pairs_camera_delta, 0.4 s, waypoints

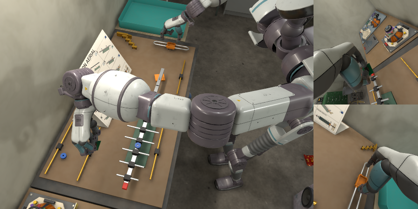R 86 -412 1586, -5 59 80, -97 -21 9, 51, tips 21 9 153, 21 106 155, 8 54 93. L -226 151 931, 29 61 74, 16 -79 59, 4, tips 24 -39 134, 27 -71 136, 9 -56 79. Base. Camera 1119, 5 -59 -80

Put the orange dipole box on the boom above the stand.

R: position x=+6 y=+2 z=+27 rotation rx=+0.4 ry=+0.5 rz=+0.3 grip=-1 thumb thumb_x=+0 thumb_y=+0 thumb_z=+0 index index_x=+0 index_y=+0 index_z=+0 middle middle_x=+0 middle_y=+0 middle_z=+0 | L: position x=+0 y=+0 z=+0 grip=-4 thumb thumb_x=+1 thumb_y=-7 thumb_z=-3 index index_x=+1 index_y=+5 index_z=-2 middle middle_x=+0 middle_y=+0 middle_z=+0 | base forward=+0 left=+0 turn_left=+0.0
